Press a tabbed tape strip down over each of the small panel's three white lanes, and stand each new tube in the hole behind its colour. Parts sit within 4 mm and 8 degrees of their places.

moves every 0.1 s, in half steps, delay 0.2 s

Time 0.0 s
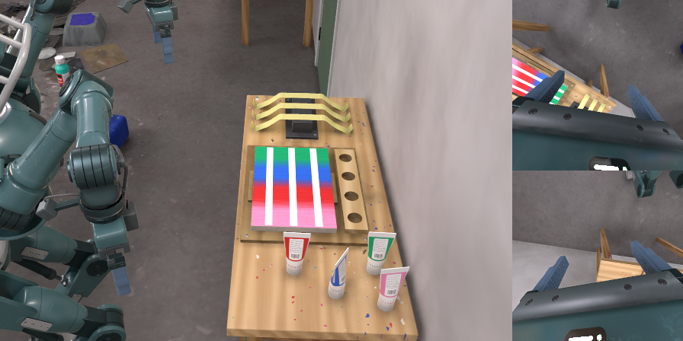C540 R445675396499600501465499594110e422633467 L443660562499600500465500594110e373628577

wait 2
R500496498498500500500
R498490494496500498500
R498484492494500496500
R496478490492502494500e502502504
R494472486490502494500e506506504
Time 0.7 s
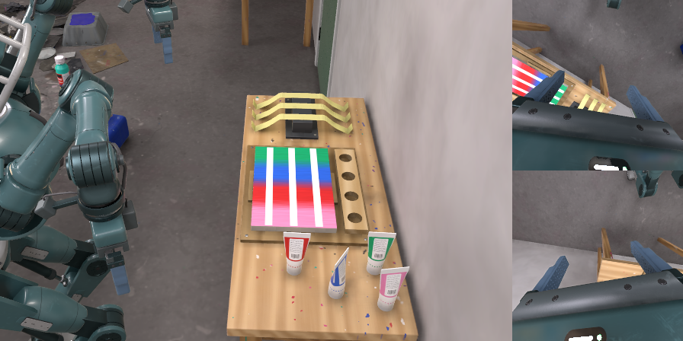C540 R445673395501600498465502594110e422633467 L443660562499600500465500594110e373628577

R492466484486502492500e504506504
R492460482484502492500e502504506
R491452480482502492500e502504506
R487452476480504492500e508506504
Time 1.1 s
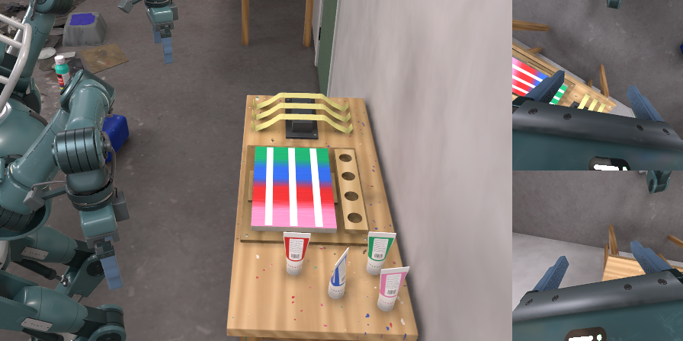C540 R443666392506599489467513594110e422634468 L443660562499600500465500594110e373628577

R479464471482506494500e516514498
R467484461484512500500e532526485
R455506451488518508500e549542469
R447518445488522514500e561554458
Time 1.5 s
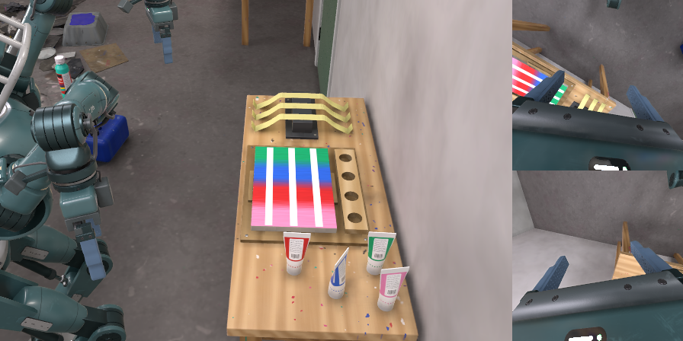C540 R439658386509597476472526593110e426637467 L443660563499600500465500594110e373628577

R439516446486524516500e561564452
R433506450480524517500e559572445
R429492458476524519500e555582441
R429478466469524521500e548584435
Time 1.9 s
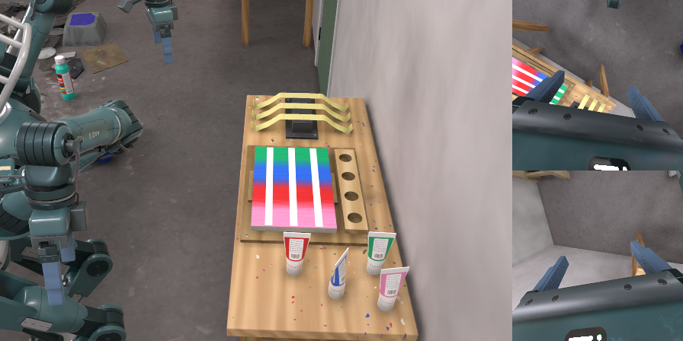C540 R426661375494593465485534593110e438650457 L443660562499600500465500594110e373628577

R433466478465522525500e540590433
R438452492461520529500e532598427
R448438505457516535500e520598420
R462428519453514541500e508596418
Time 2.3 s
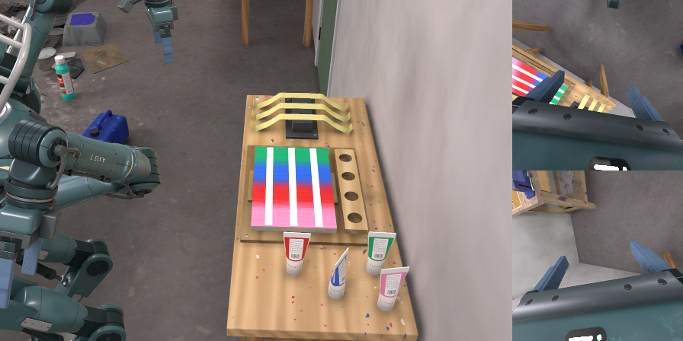C540 R411654370471579446491554584110e447668443 L443660562499600500465500594110e373628577

R481422536449512547500e496594416
R503418552447508551500e484588414
R524422567449506559500e472580413
R540432587450512563500e466570421
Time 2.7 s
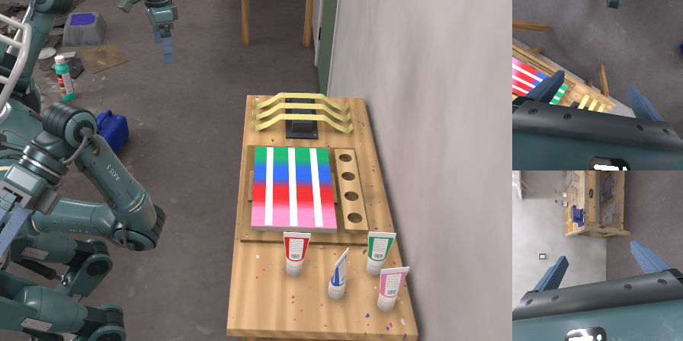C540 R407637377446541427476576561110e446688426 L443660562499600500465500594110e373628577

R545446615459532555500e471544443
R540462645463554537500e487518476
R536478661463566521500e496504494
R540494673458568511500e500498500
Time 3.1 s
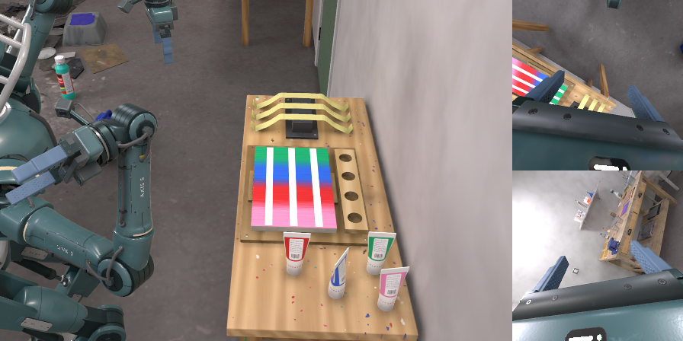C540 R416625400424494435456578545110e441698414 L443660562499600500465500594110e373628577

R542512677456566505500e502492502
R524526681462562495500e506484508
R489538682475556477500e510468514
R462550675485548462500e512456516
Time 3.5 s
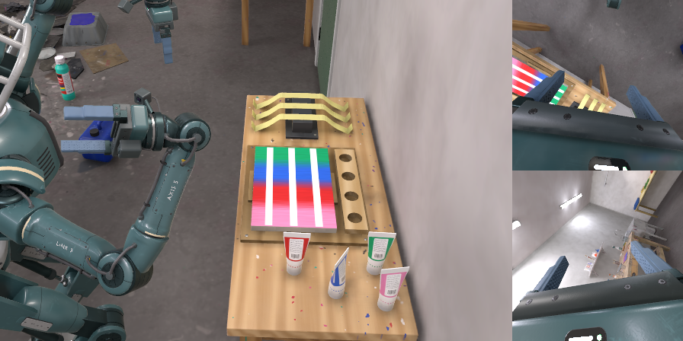C540 R424627437405476481471588538110e441697414 L443660562499600500465500594110e373628577

R456564663491540452500e511452522
R464578647495536446500e509450522
R475590631497530442500e506450518
R487598614498526438500e502448514
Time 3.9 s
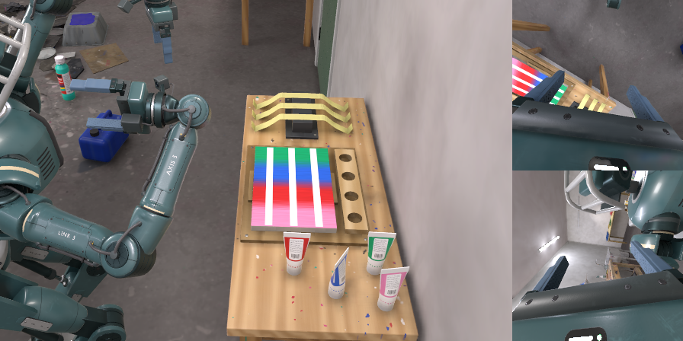C540 R417640471401506511509594534110e443688418 L443660562499600500465500594110e373628577

R502600596498520436500e500448514
R514600580498514434500e498452512
R526598565498508434500e496450512
R537592549496504436500e494454510
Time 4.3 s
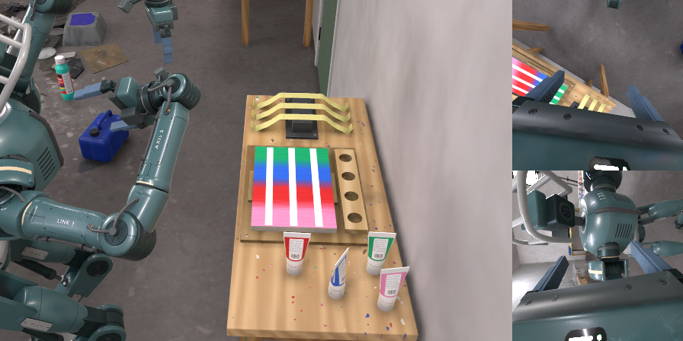C540 R418661491415547523552581528110e444679421 L443660562499600500465500594110e373628577

R545582535496500438500e494458510
R551574523493496442500e492460508
R554564513493494446500e490462504
R556554505491494450500e490466506
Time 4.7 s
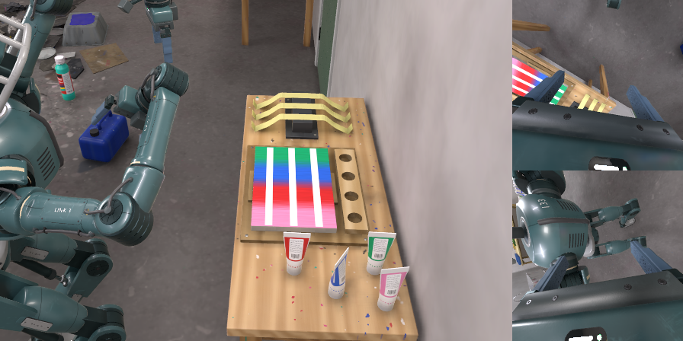C540 R427680499443579521581552526110e442670423 L443660562499600500465500594110e373628577

R556544499491492454500e490468506
R554536495489490458500e492474504
R550528493489490462500e492474504
R546522491489492468500e492478502
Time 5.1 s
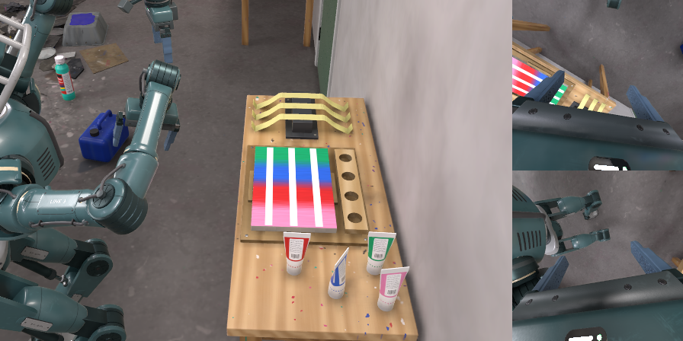C540 R438690499471595512593524528110e441664424 L443660562499600500465500594110e373628577

R542516489491492472500e492480502
R536510489493492476500e492484500
R528506491492494480500e494488500
R522506493494496486500e496490502
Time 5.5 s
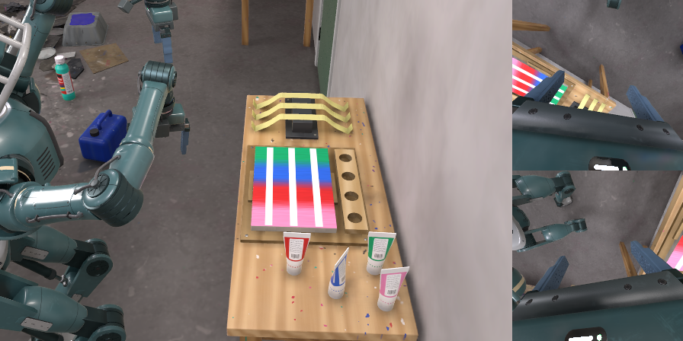C540 R447693497492600504594506533110e439659425 L443660562499600500465500594110e373628577

R516504496496496490500
R508502498498498494500
R502500498
hold
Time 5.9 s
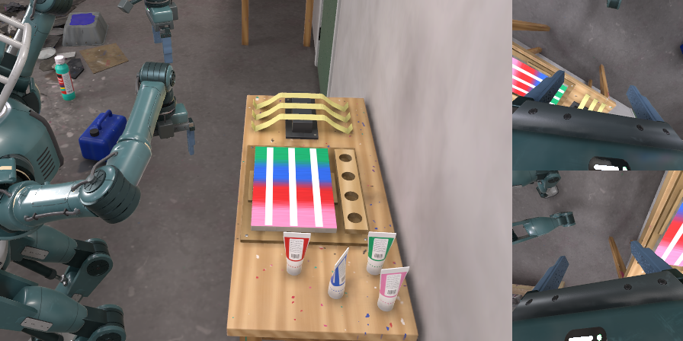C540 R451694496500600500594500535110e438658425 L443660562499600500465500594110e373628577

hold
hold
B502501499
B507504496
B514509492
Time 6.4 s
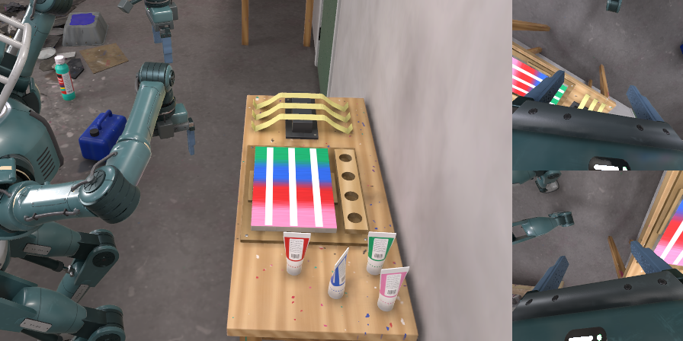C540 R451694496500600500594500535110e438658425 L443660562499600500465500594110e374628577

B523514487
B531518482
B538522478
B544525475
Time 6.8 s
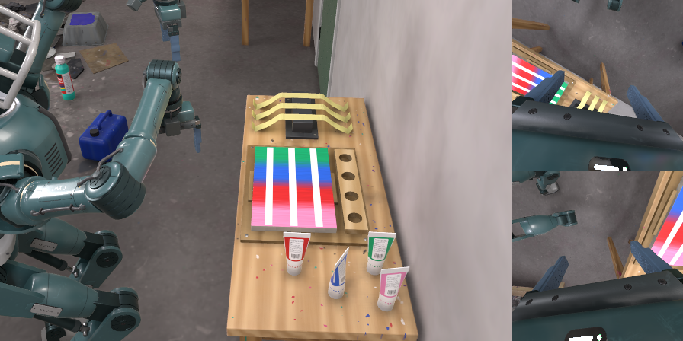C540 R457694500500600500595500532110e442658429 L452660567500600500469500595110e383628584

B549528473
B554531470
B558533467
B560534465
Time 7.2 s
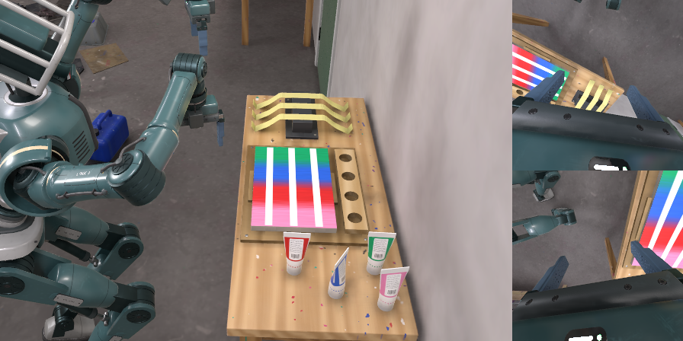C540 R472694509500600501597500524110e451658439 L472660575499600500476500597110e404628598

B562535465
R500500500 B563536464
B563535465
B561534466
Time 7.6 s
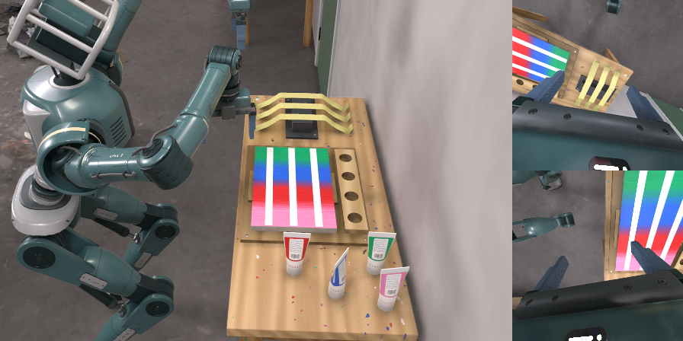C540 R491694518500600500599500514110e464658451 L498660584499600500486500599110e434628614

B558533467
B554531469
B550528471
B544525475
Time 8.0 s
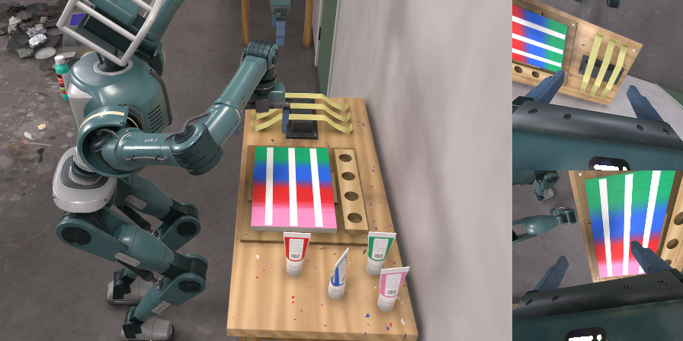C540 R511694525500600500600500504110e477658461 L525660590499600500496500600110e463628626

B538522478
B531519482
B524514486
B516510491
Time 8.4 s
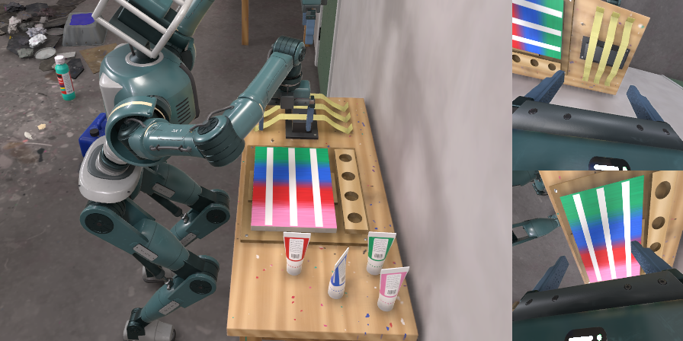C540 R525694528500600500600500498110e487658466 L543660592499600500503500600110e483628632

B508505495
hold
hold
hold
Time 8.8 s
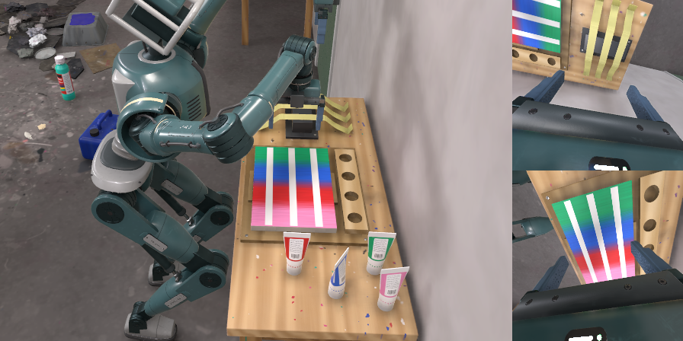C540 R529694529500600500600500496110e489658468 L548660593499600500505500600110e489628634

hold
R500500502500500500460 L502502500500498500460
R498502506500500500460 L504508498500494500460
R494506514502500500460 L508516498500488500460e510508504
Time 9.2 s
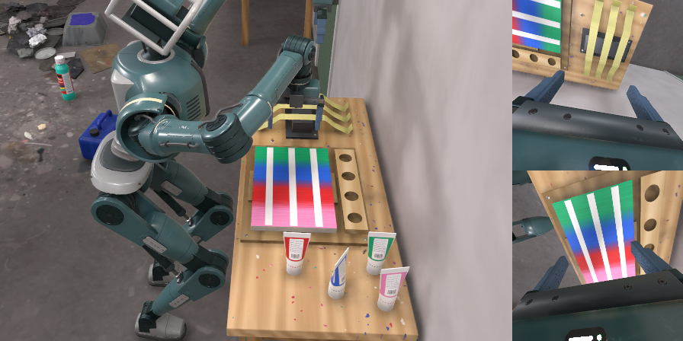C540 R528694529500600500600500496110e489658468 L547660593499600500504500600109e489628633

R489510524502500498460 L516530496500478500460e518514506
R485512532504500498460 L522540495500468500460e524518507
R481516542504500498460 L526546493500462500460e526520505
R479520549504500498460 L526548493500462500460
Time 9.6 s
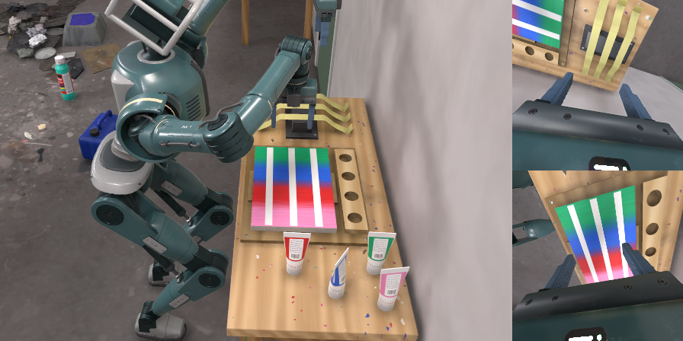C540 R526696533501600502600499496074e490658469 L550665592500600500489500599073e492630634

R477522555506500498462 L526548493502462500462
R475522557506500498500 L526548493502462500500e524522497
R475520557506500498500 L526548491500462500500e526524499
R475520557506500496500 L526548495500462500500e522522497
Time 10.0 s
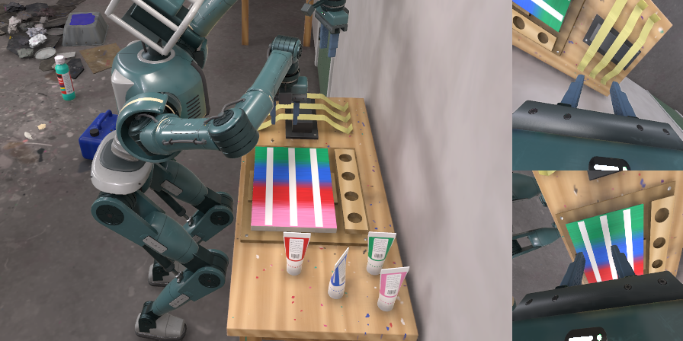C540 R522700544503600506600498496038e493657473 L556675590499600501462498592037e497635634

R475522557506500496500 L526548493500462500500e524526495
R475522555506500498500 L526548493500462500500e524528495
R477522555506498498500 L526548493500462500500e524528493
R477522557506498498500 L526548493500462500500e526530493
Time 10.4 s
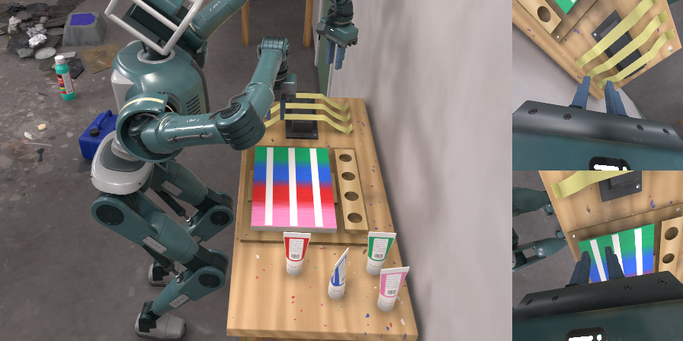C540 R516705557505599509600496496027e497656479 L561686588498600501438498578026e502640633

R475522557506500496500 L526548491500462500500e524530491
R475522557506500496500 L526548493500462500500e522528489
R475520555506500498500 L524548493502462500500e522534491
R475520555508500498500 L526548493500462500500
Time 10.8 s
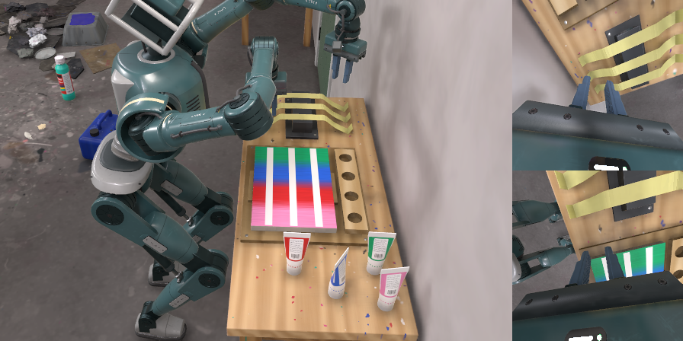C540 R511709569507599513600494496027e501655487 L567696587498600501419498558026e507646630

R477522557508500498500 L526548493500462500500
R477524555506498496500 L526546493500462500500
R479532549504498498500 L526548493500462500500e522542485
R481540542504500498500 L526552493500462500500
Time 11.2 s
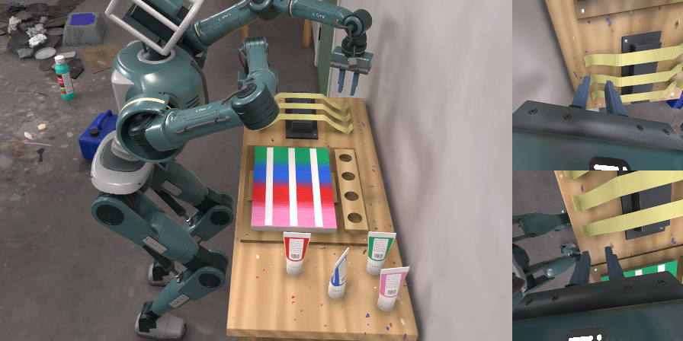C540 R506714580508598518600492496027e504655496 L572706585497600501406497533026e511653627

R489542526 L524562493500464500500
R494538514e508506516 L520570492500468500500
R498530506502500500500 L512566496500480500500e518540500
R500520502 L506550498500492500500
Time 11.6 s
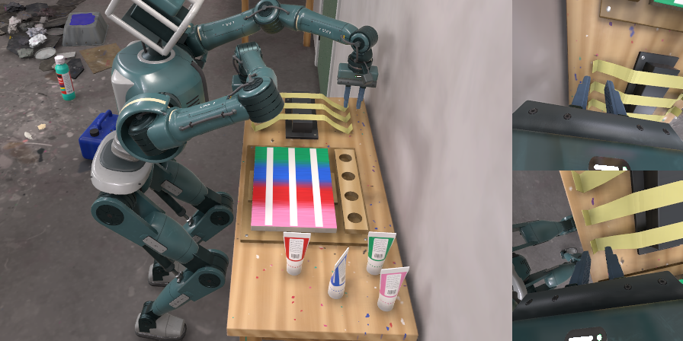C540 R503722587509598520600492496027e507657503 L577719583497600500400497507026e515663624

R500510500 L502526500
hold
hold
hold
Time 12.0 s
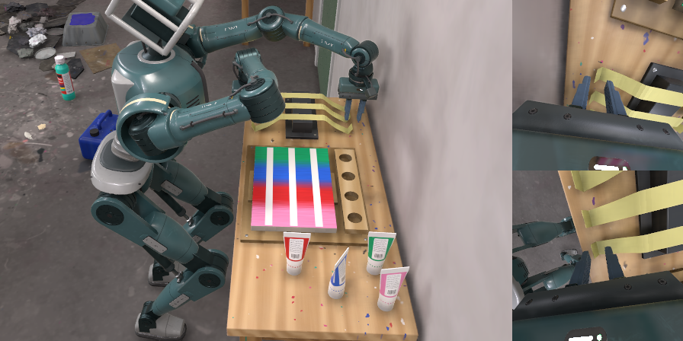C540 R503725587509597520600492496027e508657503 L578725583497600500400497504026e517667625

R496508500 L500510500
R494518500500498500500 L498522500
R496528498 L496530502
R500532498 L498532502
R500530500 L498530502
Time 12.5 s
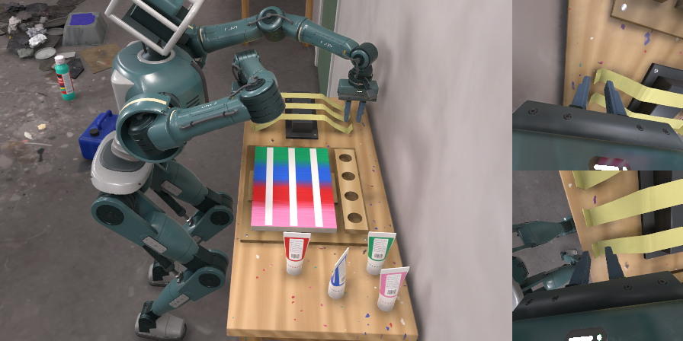C540 R502727587509597520600492497027e508659503 L577728583497600500400497504026e517668626

R502524500500500500474 L496524500500500500474
R510514500 L488514500
R516506498 L484506500
R512500498 L488500500
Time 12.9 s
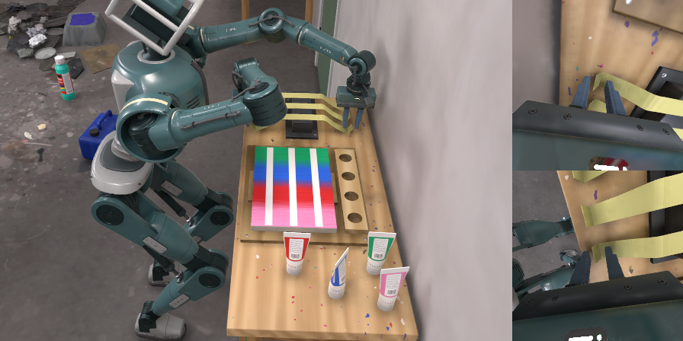C540 R503733587509597520600492497018e509661504 L577734583496600500400496504021e518669628

hold
R498502500500500500500 L500500500
hold
R498504500
